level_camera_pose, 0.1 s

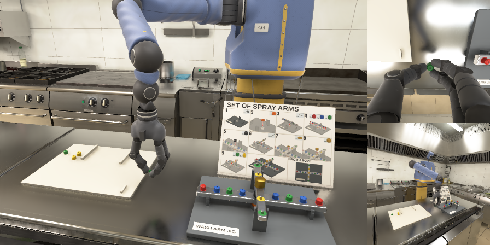R -111 446 740, 0 100 0, 97 0 -26, 7, tips 0 -16 177, 15 15 178, -15 13 178. Base. Camera 565, 0 36 93, 100 0 0
R472612435500600500597500474007t500500500i500500500m500500500 B500500500

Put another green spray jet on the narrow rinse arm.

R485610427500600500597500475000t500502499i500498500m500498499
